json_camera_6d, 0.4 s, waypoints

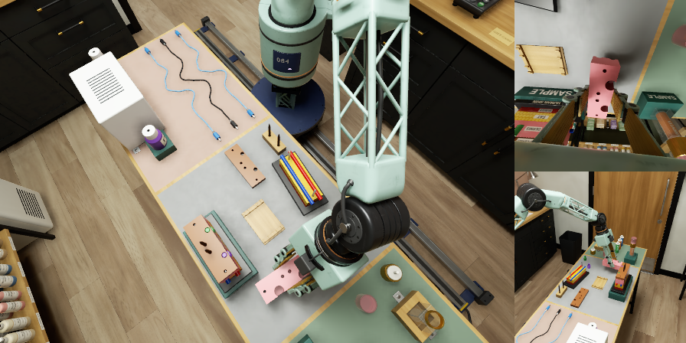R 79 264 674, -28 56 78, 53 77 -36, 53. Base. Camera 815, -6 -37 -93
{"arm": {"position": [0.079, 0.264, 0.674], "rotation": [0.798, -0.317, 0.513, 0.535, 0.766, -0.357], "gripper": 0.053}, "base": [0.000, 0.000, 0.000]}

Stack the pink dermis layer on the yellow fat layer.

{"arm": {"position": [0.080, 0.184, 0.672], "rotation": [0.499, -0.598, 0.626, 0.854, 0.462, -0.239], "gripper": 0.044}, "base": [0.000, 0.000, 0.000]}
